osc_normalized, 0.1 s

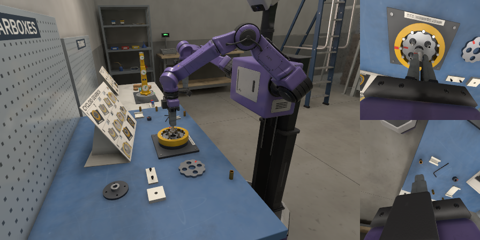R 380 -261 203, 0 0 -100, 82 57 0, 0. L 541 51 117, 0 0 -100, 0 100 0, 10. Base. Camera 728 894 514, -23 -88 -41, -96 27 -3

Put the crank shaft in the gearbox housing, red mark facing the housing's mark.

[0.000, 0.000, 0.000, 0.000, 0.000, 0.000, 0.94, 0.000, 0.002, -0.028, 0.000, 0.000, 0.000, 1.00, 0.000, 0.000, 0.000]
